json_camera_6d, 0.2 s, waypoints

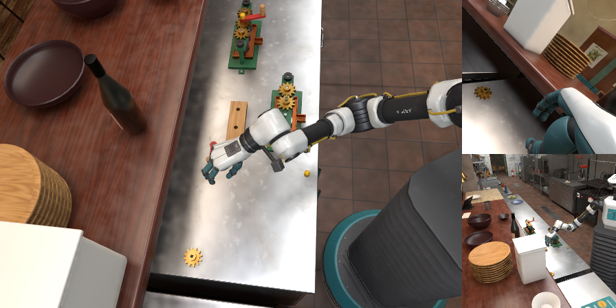R -29 65 995, -21 55 81, -92 17 -36, 36, tips 15 21 124, 24 72 125, 6 72 125, -10 40 66, -21 39 60. Base. Camera 1078, -11 -44 -89
{"arm": {"position": [-0.029, 0.065, 0.995], "rotation": [0.331, 0.820, -0.466, -0.919, 0.168, -0.357], "gripper": 0.036, "thumb": [0.015, 0.021, 0.124], "index": [0.024, 0.072, 0.125], "middle": [0.006, 0.072, 0.125], "ring": [-0.010, 0.040, 0.066], "little": [-0.021, 0.039, 0.060]}, "base": [0.000, 0.000, 0.000]}

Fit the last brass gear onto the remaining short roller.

{"arm": {"position": [-0.030, 0.066, 0.994], "rotation": [0.338, 0.820, -0.462, -0.917, 0.177, -0.358], "gripper": 0.036, "thumb": [0.015, 0.021, 0.124], "index": [0.024, 0.073, 0.125], "middle": [0.006, 0.072, 0.125], "ring": [-0.010, 0.040, 0.066], "little": [-0.021, 0.039, 0.059]}, "base": [0.029, -0.033, 0.129]}
